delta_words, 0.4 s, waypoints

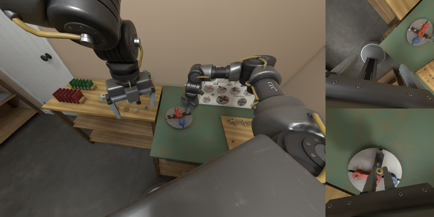R 171 587 489, 1 100 0, 63 -1 -78, 18. L -93 286 246, 0 100 0, 92 0 40, 110. Base. Camera 675, 0 76 65, 100 0 0

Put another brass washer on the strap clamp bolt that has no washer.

R left 2 down 8 away 2 tipaway 0 close 18 L right 1 B500500501
